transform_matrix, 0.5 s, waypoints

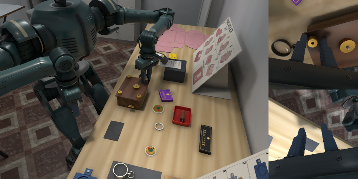R 321 -215 133, 0 0 -100, -94 33 0, 31. L 364 163 83, 0 -1 -100, -11 -99 1, 27. Base. Camera 804 -472 646, -48 60 -63, 77 64 2
right matrix: -0.332 -0.943 -0.004 0.321 -0.943 0.332 0.001 -0.215 0.001 0.004 -1.000 0.133; gripper: 0.031
left matrix: 0.994 -0.109 0.001 0.364 -0.109 -0.994 -0.007 0.163 0.002 0.007 -1.000 0.083; gripper: 0.027
base: 0.000 0.000 0.000

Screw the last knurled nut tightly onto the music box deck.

left matrix: 0.456 0.890 0.000 0.365 0.890 -0.456 -0.004 0.163 -0.004 0.002 -1.000 0.083
